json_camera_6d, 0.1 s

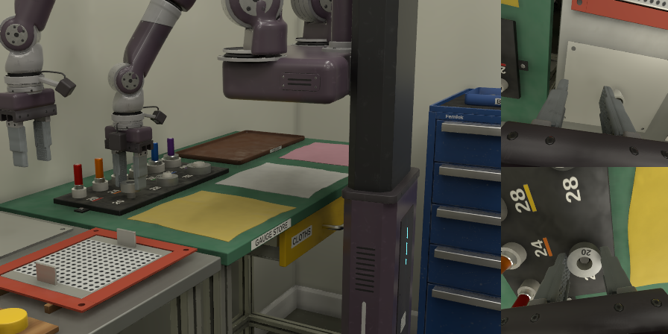R -260 33 1475, 0 97 24, 86 12 -49, 43. L -403 -19 1253, 2 97 24, -51 22 -83, 44. Base. Camera 1262, -1 -97 -23
{"right": {"position": [-0.260, 0.033, 1.475], "rotation": [0.506, -0.205, 0.838, 0.862, 0.116, -0.493], "gripper": 0.043}, "left": {"position": [-0.403, -0.019, 1.253], "rotation": [0.859, 0.106, -0.501, -0.512, 0.215, -0.832], "gripper": 0.044}, "base": [0.000, 0.000, 0.000]}

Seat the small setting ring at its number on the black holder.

{"right": {"position": [-0.261, 0.036, 1.477], "rotation": [0.506, -0.204, 0.838, 0.863, 0.117, -0.492], "gripper": 0.033}, "left": {"position": [-0.403, -0.018, 1.253], "rotation": [0.859, 0.106, -0.501, -0.512, 0.214, -0.832], "gripper": 0.044}, "base": [0.000, 0.000, 0.000]}
